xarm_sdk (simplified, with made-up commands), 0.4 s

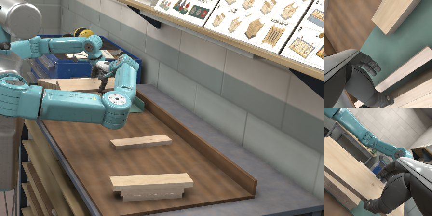R 480 130 169, -9 50 -86, -10 86 50, 51, tips 15 14 125, 22 80 125, 4 81 125. L 570 333 76, 28 58 -77, -21 82 54, 61, tips 15 -8 125, 21 -84 125, 4 -84 125. Base. Camera -123 -1660 696, 43 85 -31, 90 -42 10
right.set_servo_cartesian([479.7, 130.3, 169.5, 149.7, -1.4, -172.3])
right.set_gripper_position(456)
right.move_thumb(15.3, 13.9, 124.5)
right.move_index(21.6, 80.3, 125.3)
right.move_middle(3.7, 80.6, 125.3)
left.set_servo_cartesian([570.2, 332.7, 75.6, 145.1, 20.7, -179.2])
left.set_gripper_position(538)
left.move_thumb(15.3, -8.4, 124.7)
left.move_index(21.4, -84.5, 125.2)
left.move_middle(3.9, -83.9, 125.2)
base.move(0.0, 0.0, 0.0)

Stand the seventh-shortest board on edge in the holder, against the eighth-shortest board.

right.set_servo_cartesian([512.7, 74.1, 203.4, 133.1, -0.7, -167.0])
right.set_gripper_position(325)
right.move_thumb(18.5, 53.2, 113.2)
right.move_index(20.8, 55.0, 120.1)
right.move_middle(3.9, 65.3, 122.0)
left.set_servo_cartesian([569.1, 337.3, 68.9, 131.3, 20.1, -179.4])
left.set_gripper_position(552)
left.move_thumb(15.5, -8.1, 124.7)
left.move_index(21.3, -85.4, 125.2)
left.move_middle(4.0, -84.9, 125.2)
base.move(0.1, 0.0, 0.0)
